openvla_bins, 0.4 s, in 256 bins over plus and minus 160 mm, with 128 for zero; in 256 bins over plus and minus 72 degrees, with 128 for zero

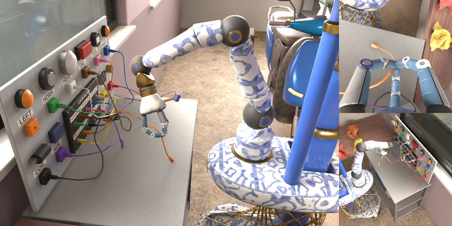R -28 81 1029, 28 96 7, -48 21 -85, 0, tips 0 -7 133, 5 3 135, -6 4 133. Base. Camera 742, 1 -86 -51

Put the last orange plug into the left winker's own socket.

111 146 109 127 132 129 13 128 128 128 128 128 128 128 128 128 128 128 128
